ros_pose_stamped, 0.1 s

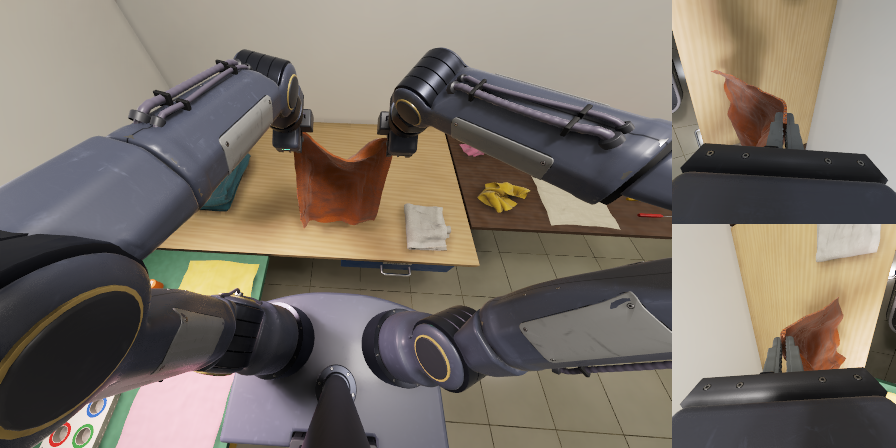R 468 -102 1191, 57 0 -82, -82 1 -57, 6. L 471 112 1190, 57 0 -82, 82 -1 57, 3. Base. Head 3 60. Camera 38 3 1545, 49 3 -87, 5 -100 0
right_pose: {position: {x: 0.4682, y: -0.1023, z: 1.1909}, orientation: {x: -0.670, y: 0.679, z: -0.211, w: 0.212}}
right_gripper: {position: 0.0058}
left_pose: {position: {x: 0.4711, y: 0.1116, z: 1.1896}, orientation: {x: 0.679, y: 0.670, z: 0.212, w: 0.212}}
left_gripper: {position: 0.0031}
base: {forward: 0.0000, left: 0.0000, turn_left: 0.000}
head: {pan: 0.051, tilt: 1.052}

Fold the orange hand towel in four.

right_pose: {position: {x: 0.4681, y: -0.1023, z: 1.1910}, orientation: {x: -0.670, y: 0.679, z: -0.212, w: 0.213}}
right_gripper: {position: 0.0075}
left_pose: {position: {x: 0.4711, y: 0.1117, z: 1.1897}, orientation: {x: 0.679, y: 0.670, z: 0.212, w: 0.212}}
left_gripper: {position: 0.0003}
head: {pan: 0.054, tilt: 1.052}
